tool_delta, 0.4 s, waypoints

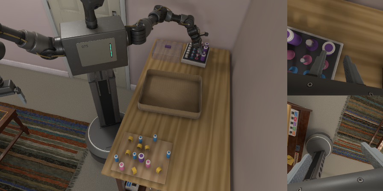R -590 722 577, 0 100 0, -96 0 -29, 110. L 485 1057 1410, 48 86 -13, -27 0 -96, 38. Base. Camera 1194, 0 75 66, 100 -1 0

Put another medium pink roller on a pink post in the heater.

R500500500 L512659507493499510500 B500500500
